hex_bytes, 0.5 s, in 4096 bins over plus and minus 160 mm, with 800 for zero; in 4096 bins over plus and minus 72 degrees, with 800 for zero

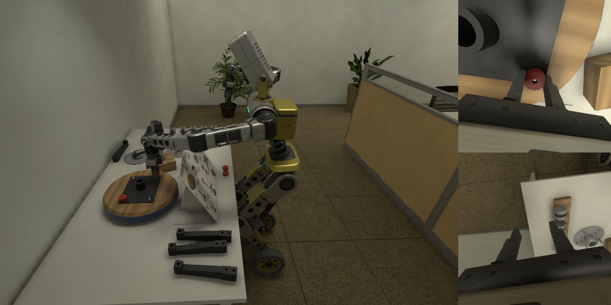R -17 567 1774, -20 98 0, 16 3 -99, 52. L -371 756 1055, 0 100 0, 1 0 100, 33. Base. Camera 839, 0 51 86, 100 -1 0

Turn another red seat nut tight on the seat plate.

8008008008008008008648097FE80280280084EBF3800800800
